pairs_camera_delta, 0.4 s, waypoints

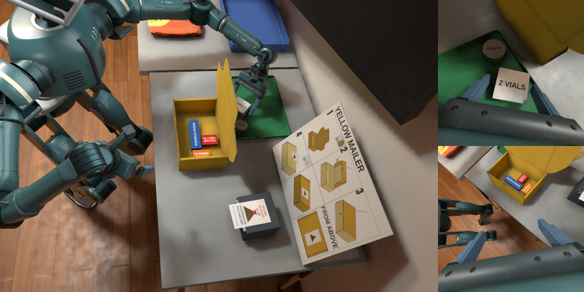R -234 34 925, 18 2 98, 87 46 -17, 110. L 84 -155 1322, -43 80 42, -80 -55 23, 86. Base. Camera 1060, 12 -52 -85

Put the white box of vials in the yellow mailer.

R: position x=+0 y=+0 z=+0 | L: position x=+0 y=-1 z=+0 rotation rx=+0.0 ry=+0.0 rz=-0.1 grip=-32
